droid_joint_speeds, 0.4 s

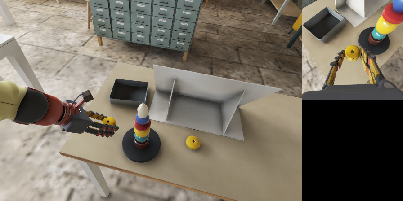R joints 23 5 70 73 -95 17 -60, 595 -328 76, 37 -48 -80, -79 -61 0, 53. Torso joints 257. Camera 255 -461 604, 67 -4 -74, 1 -100 6

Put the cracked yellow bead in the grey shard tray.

[-0.03, 0.69, -0.83, -0.03, 0.51, -0.01, -0.59, 0.66, 0.000]
